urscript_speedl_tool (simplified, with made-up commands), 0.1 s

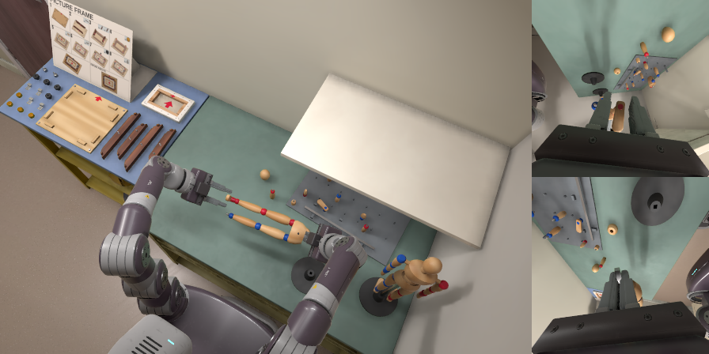R 132 1060 322, -31 85 42, -36 31 -88, 7. L -121 1046 446, 74 67 -6, 36 -33 87, 33. Base. Camera 1284, 0 90 44, 100 0 0

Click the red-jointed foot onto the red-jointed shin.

right: speedl(in_tool([0.028, 0.030, 0.007, 0.00, 0.00, 0.00]), a=5)
right: rq_move(254)
left: speedl(in_tool([0.000, 0.002, -0.053, 0.00, 0.00, 0.00]), a=5)
left: rq_move(166)
set_base([0.000, 0.000, 0.00])
